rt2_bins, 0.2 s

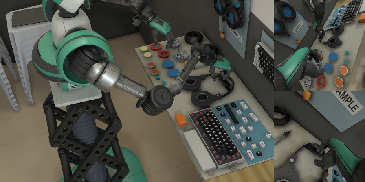R 601 -95 45, 0 0 -100, 100 5 0, 27, tips 15 25 124, 24 68 126, 7 68 125, -10 40 66, -22 39 59. L 415 123 132, 0 1 -100, -82 57 0, 26, tips 15 -26 125, 24 -68 125, 6 -67 125, -10 -40 66, -22 -40 59. Base. Camera -58 -1369 1249, 16 73 -66, 95 -29 -9

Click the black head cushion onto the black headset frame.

0 128 128 124 128 128 128 182 128 128 128 128 128 128 128 128 128 128 128 128 128 128 128 128 128 128 128 128 128 185 128 128 128 128 128 128 128 128 128 128 128 128 128 128 128 128 128 128
